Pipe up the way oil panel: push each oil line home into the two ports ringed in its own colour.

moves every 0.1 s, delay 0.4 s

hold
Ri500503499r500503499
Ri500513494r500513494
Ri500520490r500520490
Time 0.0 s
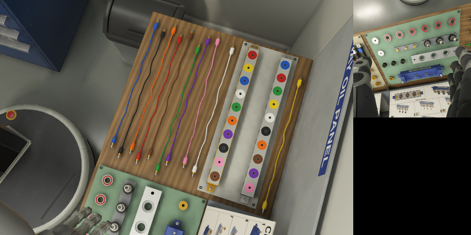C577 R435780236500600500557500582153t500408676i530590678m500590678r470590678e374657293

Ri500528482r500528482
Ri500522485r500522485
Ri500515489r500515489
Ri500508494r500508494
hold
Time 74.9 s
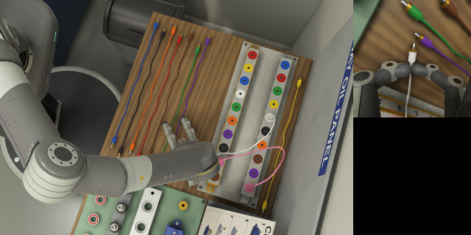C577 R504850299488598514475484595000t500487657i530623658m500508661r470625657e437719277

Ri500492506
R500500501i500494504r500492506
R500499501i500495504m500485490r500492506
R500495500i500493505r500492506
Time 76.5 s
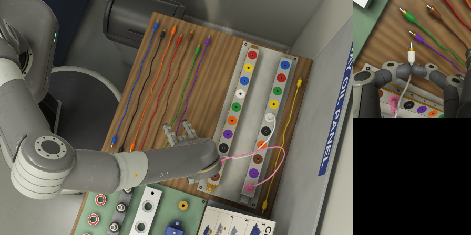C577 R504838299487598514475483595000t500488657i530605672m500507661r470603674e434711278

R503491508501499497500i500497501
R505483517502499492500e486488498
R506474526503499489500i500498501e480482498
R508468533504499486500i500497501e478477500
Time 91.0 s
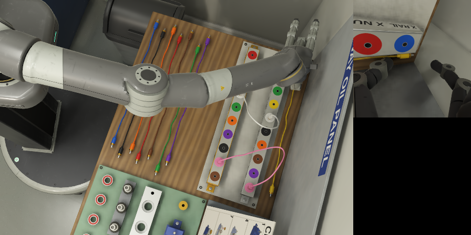C577 R600840379541584536508458590074t500450676i530625657m500548678r470625657e480752329

R500507499496495498500t500512483m500488483
R499506494496495498500t500511486m500489487
R499506494496495498500t500508491m500490495
R499507494496495497500t500505496m500497499
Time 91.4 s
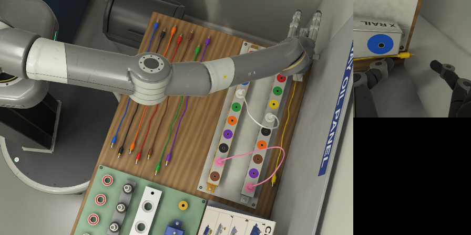C577 R601841384540585535505460591058t500457669i530625657m500538668r470625657e481754336

R499507494496495498500t500503499m500495500
R499506494496495498500t500502501
R499507496496495498500t500493506m500497499
R499507495495495498500t500503501m500499500
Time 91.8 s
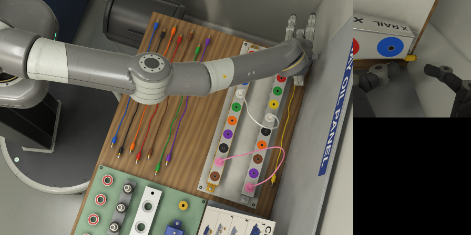C577 R601844381541585533496466594038t500468656i530625657m500529660r470625657e481755335

R500506494495495498500
R499504494496495498500t500506498
R498504494496495498500
R498504493496495498500
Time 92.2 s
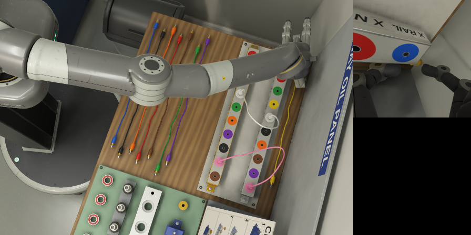C577 R600847379541586530488473595036t500467659i530625657m500527660r470625657e481757335

R498503493496495498500
R499503492496495498500
R499503493496496498500
R499503496498498499500
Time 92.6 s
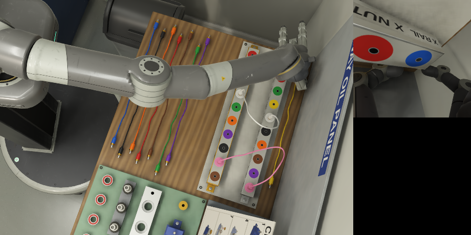C577 R600848376541587527479480596031t500473657i530625657m500527660r470625657e481756334

Rt500498501
Rt500497502
Rt500500502m500496500
Rt500502502m500495500
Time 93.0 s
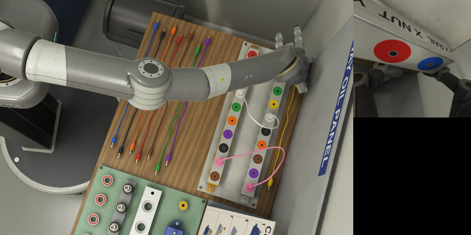C577 R599849374542587525474485595030t500474657i530625657m500527660r470625657e480755332

Rt500503501m500495500
Rt500503501m500495500
Rm500495500
Rt500502501m500495500
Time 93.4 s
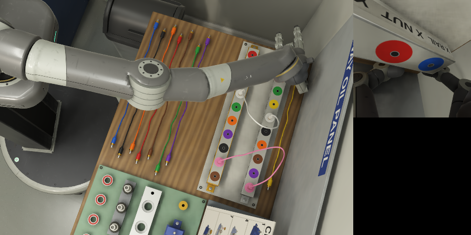C577 R599849374542587525474485595027t500475657i530625657m500524660r470625657e480755332

Rt500503501m500495500
Rm500495500
Rt500503500m500495500
Rt500504500m500495500
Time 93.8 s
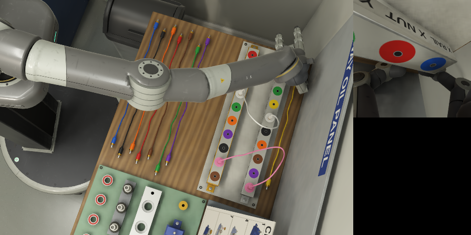C577 R599849373542587525474485595018t500478657i530625657m500519660r470625657e480755332

Rt500504500m500495500
Rt500504500m500495500
Rt500504500m500495500
Rt500504501m500495500
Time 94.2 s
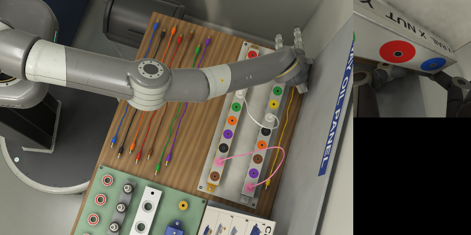C577 R599849373542587525474485595009t500481657i530625657m500513660r470625657e480755332

R500501501t500504500m500494499
Rt500504500m500494499
Rt500505500
hold
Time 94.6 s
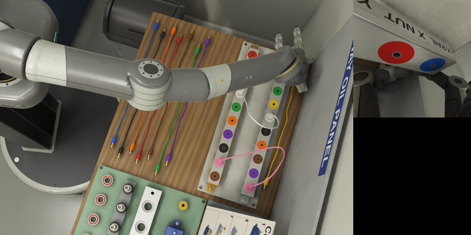C577 R599849373542587525474485595000t500485658i530625657m500508661r470625657e480756332

Rt500502499i500500501m500496497
Rt500505497i500497503m500489494r500497503
Rt500508495i500493506m500484490r500493506
Rt500509494i500493506m500483489r500491508
